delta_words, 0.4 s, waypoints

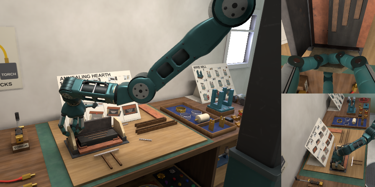R -278 433 792, -13 99 6, 6 7 -100, 6, tips 0 -7 148, 6 4 148, -16 10 152. Base. Camera 1320, 1 30 95, 100 -3 0

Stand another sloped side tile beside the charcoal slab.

R left 1 down 2 away 1 tipnear 1 close 4t500510494i484491488m526485483 B500500500
